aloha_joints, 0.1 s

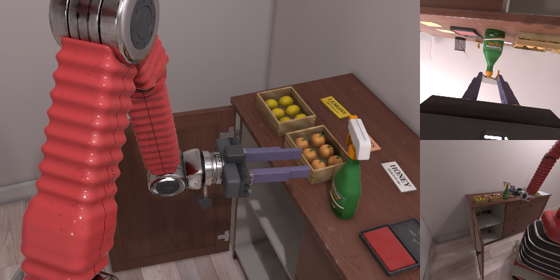R joints -6 26 141 62 -81 -11, 514 -188 524, 58 -82 -6, 82 58 0, 44. Camera -203 -334 1190, 68 33 -65, 44 -90 0
[-0.102, 0.460, 2.464, 1.080, -1.407, -0.192, 0.34]

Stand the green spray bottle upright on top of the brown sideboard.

done
